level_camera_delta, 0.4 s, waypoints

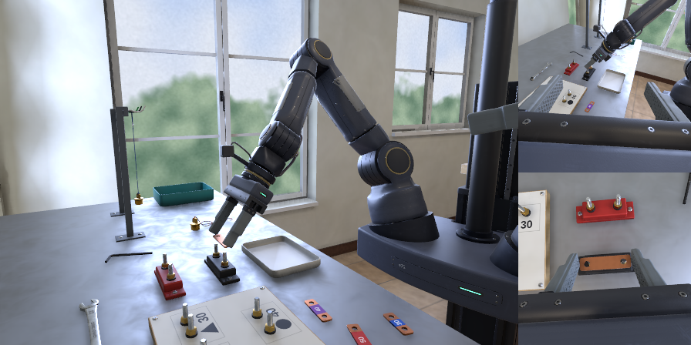R -77 236 625, -54 80 -28, -46 0 89, 69. L 256 8 354, -66 24 71, 72 -3 69, 110. Camera 316, 0 18 98, 100 2 0

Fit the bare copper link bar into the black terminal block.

R496507501500500500496 L500500500500500500500
